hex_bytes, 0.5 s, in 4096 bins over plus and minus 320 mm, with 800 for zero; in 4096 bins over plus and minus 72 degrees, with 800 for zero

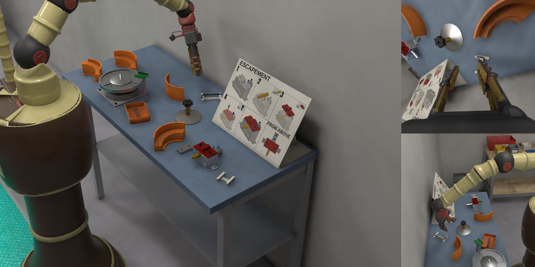R -32 1224 2220, 19 91 -36, -5 38 92, 50. Base. Camera 1380, -1 58 82, 100 1 0

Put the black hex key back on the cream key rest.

done
